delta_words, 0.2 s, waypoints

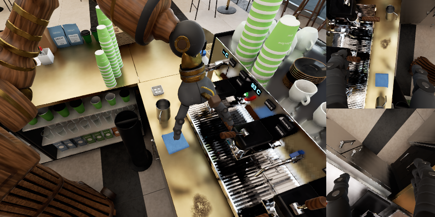R -145 657 -379, 0 100 0, 47 0 88, 126, tips 0 -75 145, 23 74 147, 0 74 147, -23 74 147. L 96 412 256, 22 91 -36, -94 10 -32, 126, tips 0 76 145, 23 -75 147, 0 -74 147, -23 -74 146. Camera 1773, -2 79 61, 100 3 0

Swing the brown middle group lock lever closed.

R right 2 down 1 L right 2 down 2 tipaway 0t500500500i500500500m500500500r500501501
